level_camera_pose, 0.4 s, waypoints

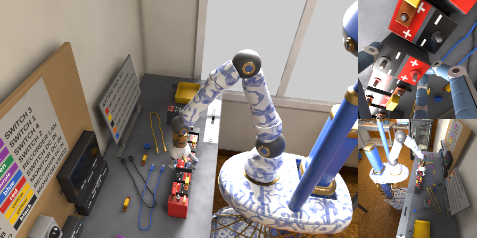R 19 970 759, 0 100 3, -99 -1 17, 48, tips 0 -65 146, 6 14 142, -5 14 142. Base. Camera 1075, 1 67 74, 100 -2 0
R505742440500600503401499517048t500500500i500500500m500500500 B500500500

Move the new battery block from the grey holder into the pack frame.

R505744440500600503401500517033t500546493i474474472m527473471
